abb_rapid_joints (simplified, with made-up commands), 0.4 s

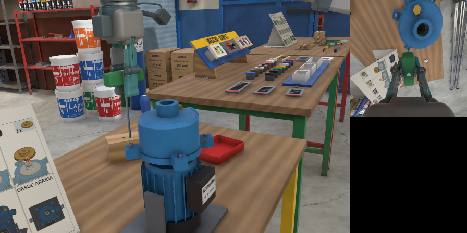R joints -15 102 206 206 1 -102 -58, 874 219 319, -1 2 -100, -95 30 1, 20. Torso joints 613. Base. Camera 490 680 451, 50 -81 -31, -86 -51 -5
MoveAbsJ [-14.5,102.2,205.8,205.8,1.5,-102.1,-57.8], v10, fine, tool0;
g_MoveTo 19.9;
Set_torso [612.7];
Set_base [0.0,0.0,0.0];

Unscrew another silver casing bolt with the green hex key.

MoveAbsJ [-14.9,102.5,203.3,203.3,0.6,-101.1,5.1], v30, fine, tool0;
g_MoveTo 11.0;
Set_base [0.0,0.1,0.0];
